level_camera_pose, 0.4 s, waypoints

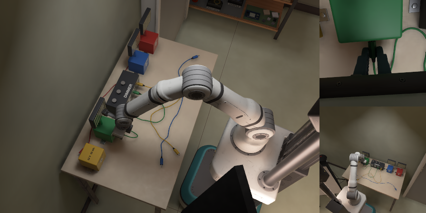R -138 1358 587, -15 99 6, 34 0 94, 13. Base. Camera 1416, 3 88 47, 100 -3 0
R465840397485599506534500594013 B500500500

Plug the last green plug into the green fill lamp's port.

R462840398484599506535500594000
